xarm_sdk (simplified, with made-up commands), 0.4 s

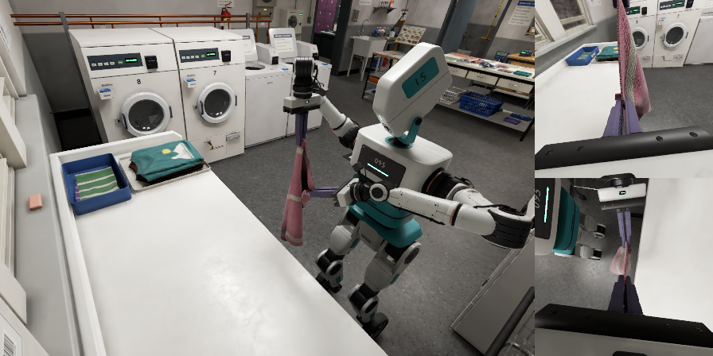R 420 -167 1263, -1 12 -99, 100 4 -1, 3. L 412 -60 1098, 26 -83 -50, -95 -30 0, 7. Base. Camera 1037 528 1731, -47 -68 -57, -84 53 6
right.set_servo_cartesian([420.2, -166.6, 1262.9, -179.6, -6.9, 92.1])
right.set_gripper_position(20)
left.set_servo_cartesian([412.2, -60.2, 1098.4, -179.8, -60.3, -72.7])
left.set_gripper_position(47)
base.move(0.0, 0.0, 0.0)

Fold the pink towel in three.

right.set_servo_cartesian([420.1, -166.7, 1263.9, -179.6, -7.0, 92.2])
right.set_gripper_position(0)
left.set_servo_cartesian([412.5, -60.0, 1097.8, -179.8, -60.2, -72.7])
left.set_gripper_position(49)
base.move(0.3, 0.0, 0.0)
